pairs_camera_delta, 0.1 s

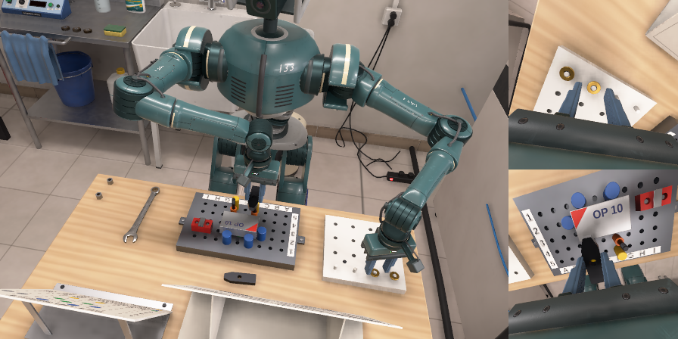R 0 72 1051, -6 73 68, -98 -16 9, 25. L 313 250 986, -5 73 69, -99 6 -13, 38. Base. Camera 874, 5 -73 -68

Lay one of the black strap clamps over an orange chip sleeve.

R: position x=+2 y=+2 z=+2 rotation rx=+0.1 ry=-0.9 rz=-1.2 grip=-25 | L: position x=-1 y=+0 z=+0 rotation rx=-0.1 ry=+0.0 rz=-0.1
